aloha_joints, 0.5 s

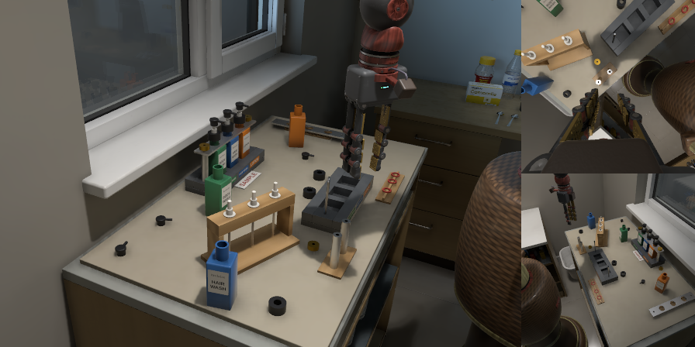R joints -61 1 22 110 0 48 79, 257 408 254, 0 -1 -100, -30 -96 1, 40. Torso joints 258. Base. Camera -227 1101 655, 66 -59 -47, -66 -75 3
[-1.067, 0.011, 0.383, 1.916, -0.009, 0.833, 1.374, 0.30, 0.258, 0.000, 0.000, 0.000]

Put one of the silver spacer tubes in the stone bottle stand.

[-1.067, 0.006, 0.384, 1.921, -0.009, 0.832, 1.373, 0.30, 0.258, 0.016, 0.027, 0.000]
